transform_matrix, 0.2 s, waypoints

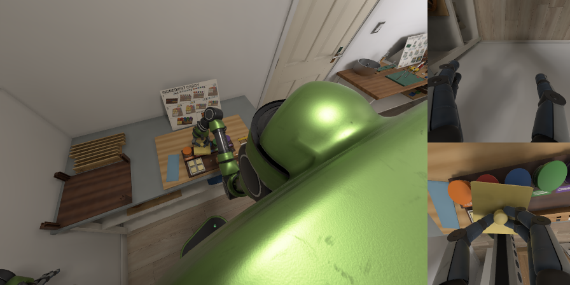R 479 -338 151, -1 4 -100, -48 -88 -3, 13, tips 0 -14 144, 12 16 146, -12 14 146. L 407 530 84, 11 8 -99, -86 50 -6, 126, tips 0 75 145, 12 -74 147, -12 -74 147. Base. Head -45 55. Camera 85 -50 871, 40 -40 -82, -70 -71 0
right matrix: 0.880 -0.475 -0.006 0.479 -0.475 -0.879 0.040 -0.338 -0.024 -0.033 -0.999 0.151; gripper: 0.013; thumb: 0.000 -0.014 0.144; index: 0.012 0.016 0.146; middle: -0.012 0.014 0.146
left matrix: -0.491 -0.864 0.113 0.407 -0.862 0.501 0.081 0.530 -0.127 -0.057 -0.990 0.084; gripper: 0.126; thumb: 0.000 0.075 0.145; index: 0.012 -0.074 0.147; middle: -0.012 -0.074 0.147
base: 0.000 0.000 0.000
head: -0.780 0.964

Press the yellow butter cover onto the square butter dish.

right matrix: 0.954 -0.300 -0.023 0.454 -0.298 -0.953 0.056 -0.275 -0.038 -0.047 -0.998 0.124; gripper: 0.000; thumb: 0.000 0.008 0.133; index: 0.012 -0.003 0.138; middle: -0.012 -0.004 0.138
